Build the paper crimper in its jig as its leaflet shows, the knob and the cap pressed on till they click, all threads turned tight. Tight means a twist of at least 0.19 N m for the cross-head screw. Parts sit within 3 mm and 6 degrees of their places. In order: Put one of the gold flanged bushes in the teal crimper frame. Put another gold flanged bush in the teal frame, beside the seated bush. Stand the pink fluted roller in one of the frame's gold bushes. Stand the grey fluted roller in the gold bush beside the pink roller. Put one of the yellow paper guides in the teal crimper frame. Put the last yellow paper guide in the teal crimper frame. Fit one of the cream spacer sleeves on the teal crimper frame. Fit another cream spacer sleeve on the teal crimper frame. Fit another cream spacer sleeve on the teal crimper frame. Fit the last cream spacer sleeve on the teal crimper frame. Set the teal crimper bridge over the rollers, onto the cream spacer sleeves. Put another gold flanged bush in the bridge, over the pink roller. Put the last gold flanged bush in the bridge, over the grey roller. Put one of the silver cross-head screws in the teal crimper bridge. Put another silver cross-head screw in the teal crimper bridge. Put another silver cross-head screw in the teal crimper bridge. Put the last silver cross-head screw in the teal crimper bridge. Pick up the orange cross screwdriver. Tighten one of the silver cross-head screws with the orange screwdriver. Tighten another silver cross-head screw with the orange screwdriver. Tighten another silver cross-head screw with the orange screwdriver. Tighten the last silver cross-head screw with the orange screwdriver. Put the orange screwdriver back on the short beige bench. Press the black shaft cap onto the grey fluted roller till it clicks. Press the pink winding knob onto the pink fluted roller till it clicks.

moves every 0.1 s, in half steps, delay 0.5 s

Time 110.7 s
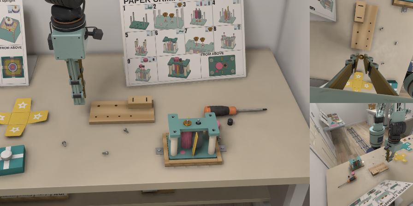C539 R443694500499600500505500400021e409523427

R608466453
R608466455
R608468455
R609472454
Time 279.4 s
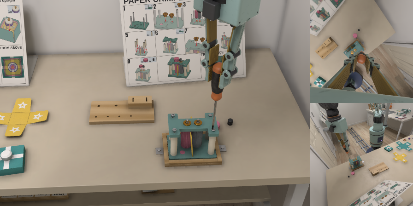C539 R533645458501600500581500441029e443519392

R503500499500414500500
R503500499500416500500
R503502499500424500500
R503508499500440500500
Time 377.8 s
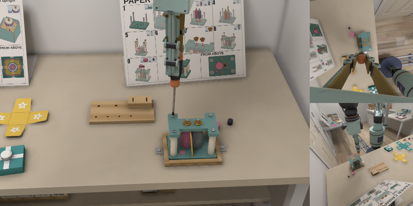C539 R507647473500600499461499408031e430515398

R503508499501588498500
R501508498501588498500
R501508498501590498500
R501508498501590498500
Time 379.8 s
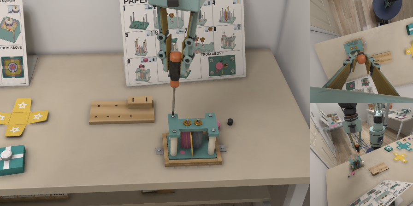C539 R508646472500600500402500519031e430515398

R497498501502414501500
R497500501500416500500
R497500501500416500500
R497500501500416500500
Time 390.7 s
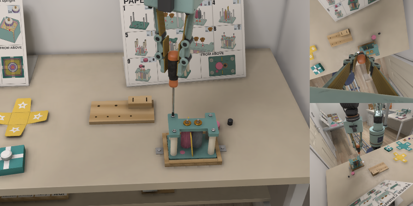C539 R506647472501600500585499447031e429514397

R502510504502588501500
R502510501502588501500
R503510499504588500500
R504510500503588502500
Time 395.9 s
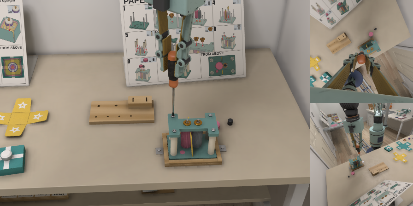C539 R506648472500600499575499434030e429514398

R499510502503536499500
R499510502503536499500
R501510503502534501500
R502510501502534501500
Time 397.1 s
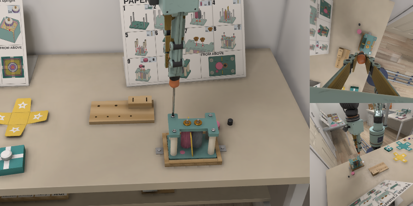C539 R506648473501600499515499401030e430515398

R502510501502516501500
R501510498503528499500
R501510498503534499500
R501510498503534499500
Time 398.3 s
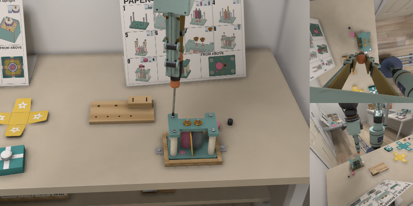C539 R507648473500600500471500404030e430515398

R500510500500514500500
R500510500500528500500
R500510500501534498500
R500510500501534498500
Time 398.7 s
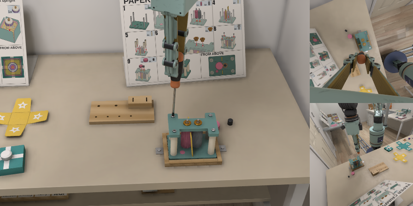C539 R507648473500600500459500409030e430515398

R502510501500534500500
R502510501500534500500
R502510501500534500500
R500510500501532498500
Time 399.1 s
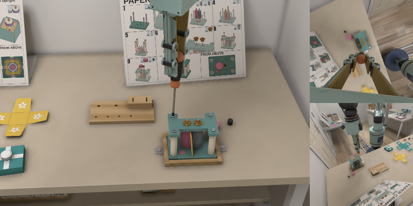C539 R507648473500600500449500414030e430515398

R500510500502522501500
hold
hold
hold
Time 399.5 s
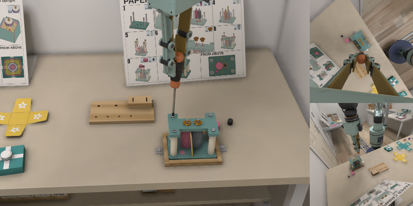C539 R507648473500600499430499428030e430515398

R500510500500514500500
R500510500500528500500
R500510500500534500500
R500510500500534500500
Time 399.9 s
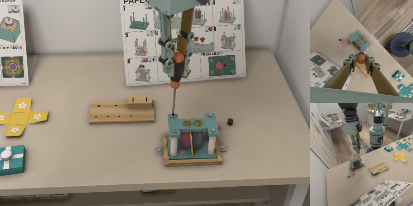C539 R507648473500600500422500437030e430515398

R501510498500534500500
R501510498500534500500
R500510500502536501500
R500508500503538499500
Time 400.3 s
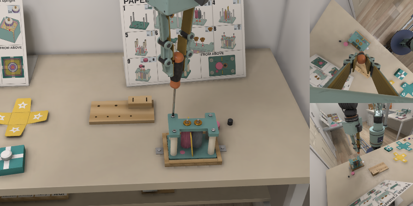C539 R507648473500600500415500447030e430515398

R500508500500528500500
R500508500500516500500
hold
hold
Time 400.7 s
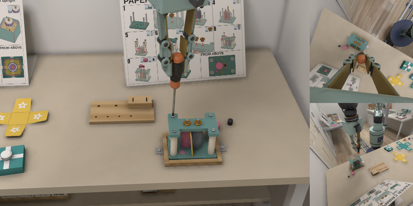C539 R508648473500600499406500465032e431515398

R500508500501494498500
R500508500501484498500
R500506500500486500500
R500502500500494500500
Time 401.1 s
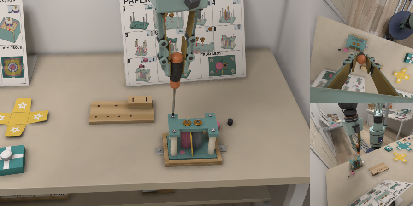C539 R508648473499600500403499477032e431515398

R500496500
R500488500
R502480501501498498500
R504478500500488500500
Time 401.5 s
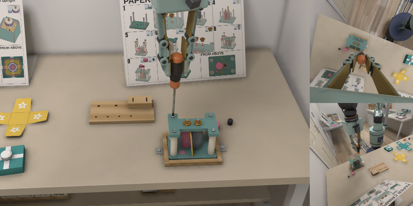C539 R508648473500600500405500470032e431515398

R516486500500464500500
R532494501500442500500
R539500500500430500500
R539500500500428500500
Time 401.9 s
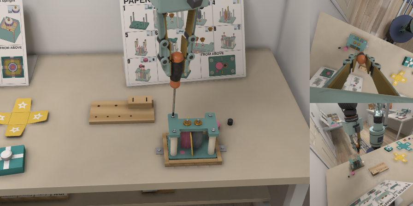C539 R508647473500600500405500469032e430514397

R539502500500428500500
R539502500500428500500
R538500502501428498500
R538500502501428498500
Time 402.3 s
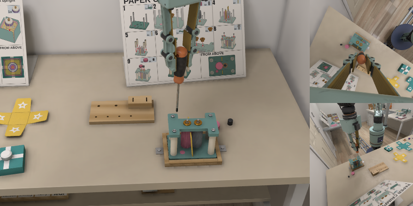C539 R512644473500600500419500442032e433516398

R539500500501428498500
R539502500501428498500
R538500499501428498500
R537502501501430498500
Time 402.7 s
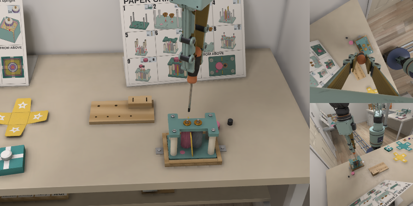C539 R520644473499600500459499409032e438520399

R525508501499452497500
R513512501499476497500
R504510500501492498500
hold
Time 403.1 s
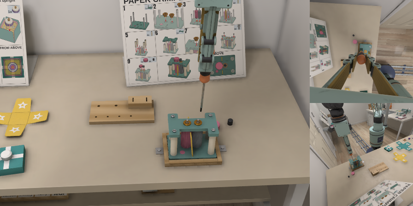C539 R528644473499600500510500400032e444524400

hold
R500500500
hold
hold
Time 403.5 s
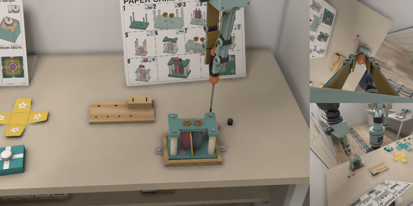C539 R532646473500600500538500408032e446526402

R498504499
R498508499498500499500
R500512500
R500512500
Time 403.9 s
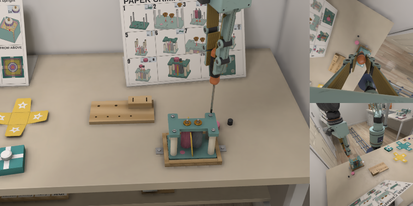C539 R533646473500600500539500408032e446526401

hold
hold
hold
hold
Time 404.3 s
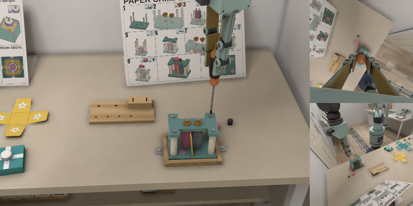C539 R532647473500600500539500408032e446526402

R500506500500510500500
R500506500500522500500
R500506500500530500500
R499506502500530500500
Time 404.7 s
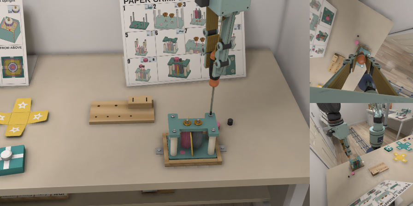C539 R532648473500600500539500408032e446526402

R500506500500530500500
R500504500500528500500
R500504500500518500500
hold
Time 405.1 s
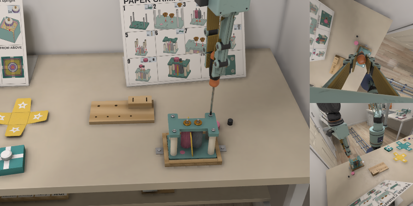C539 R532648473500600500527500404032e446526402

hold
R502506501500512500500
R502506501500524500500
R502506501500530500500
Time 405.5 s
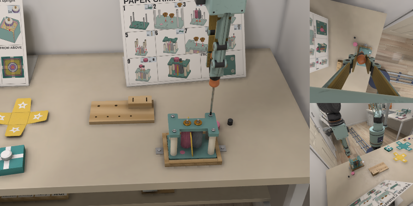C539 R532648473500600500509500400032e446526402

R500506500500532500500
R500506500500534500500
R500506500500532500500
R500506500500524500500
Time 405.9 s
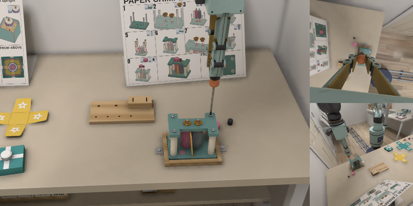C539 R533648473500600500502500400033e446526402

hold
hold
R500504500501490503500
R500504500501480503500
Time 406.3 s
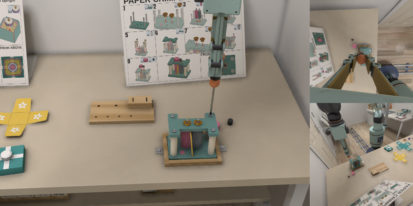C539 R533648473501600500483500401033e446526402

R500502500502484501500
R497500501500494500500
R499494502
R500484500
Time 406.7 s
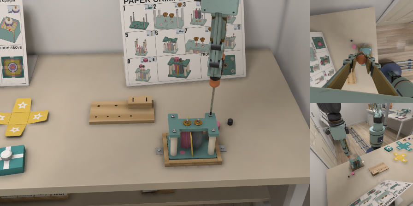C539 R533648473501600500481500402032e446526402

R500470500
R504464505502498501500
R523490532500494500500
R542528562498488499500
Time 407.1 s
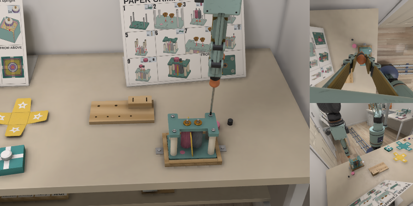C539 R533648473501600499488500401032e446526402

R554566581498484485500
R555578579499484467500
R554578577503486448500
R554576577504486439500
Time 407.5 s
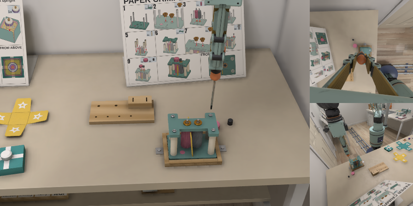C539 R534642475501600501490501400032e447526402

R546568572505486440500
R538556565506486448500
R533556554507486457500
R526568546505490464500
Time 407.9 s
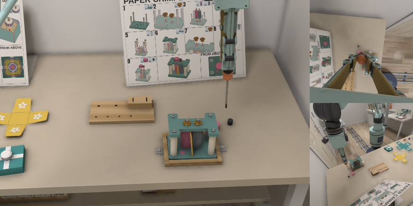C539 R546657491516599498500498400032e450537415

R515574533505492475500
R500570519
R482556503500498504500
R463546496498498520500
